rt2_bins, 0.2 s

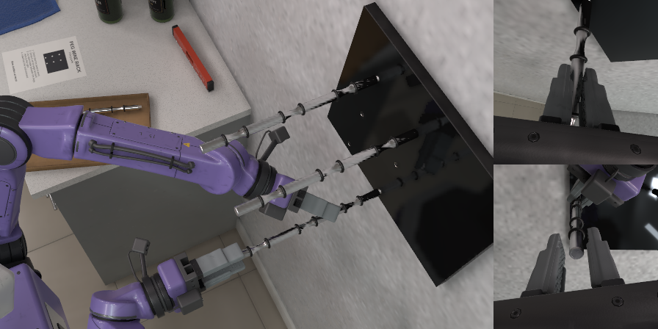R 445 1 1346, 100 1 0, 0 19 98, 27. L 626 7 1351, 71 -57 -40, 0 -57 82, 14. Camera 287 -253 2269, 24 39 -89, 89 -44 5

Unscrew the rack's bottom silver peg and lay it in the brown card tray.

0 128 128 128 219 129 127 182 128 128 128 128 128 128 220
